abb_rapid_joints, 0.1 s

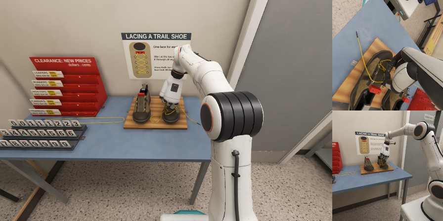R joints -9 25 70 -16 101 156, 694 145 119, 58 21 -78, -81 16 -56, 0, tips 24 58 155, 27 75 157, 10 64 89, -14 61 80, -31 59 72. Torso joints 309. Base. Camera 28 158 587, 78 1 -63, 2 -100 0
MoveAbsJ [-8.6,25.2,69.9,-15.9,101.2,156.0], vmax, fine, tool0;
g_MoveTo 0.0;
Set_thumb [24.4,57.7,154.9];
Set_index [26.7,75.0,156.8];
Set_middle [9.6,64.3,88.7];
Set_ring [-14.2,60.8,79.8];
Set_little [-31.3,59.1,72.0];
Set_torso [309.4];
Set_base [0.0,0.0,0.0];

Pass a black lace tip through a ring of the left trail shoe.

MoveAbsJ [-8.8,26.4,69.9,-15.4,99.4,158.6], vmax, fine, tool0;
Set_thumb [27.6,77.2,143.6];
Set_index [30.6,56.6,144.8];
Set_middle [9.6,63.7,89.3];
Set_ring [-14.6,60.8,79.9];
Set_little [-30.2,59.1,72.6];
